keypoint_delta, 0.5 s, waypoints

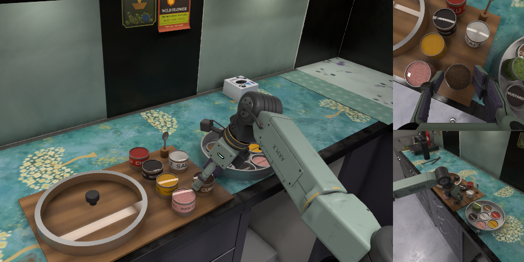R 60 543 688, -37 90 22, 50 0 86, 63. Camera 1440, 4 51 86, 100 -7 0

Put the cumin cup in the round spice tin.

R500502500508500514492500486
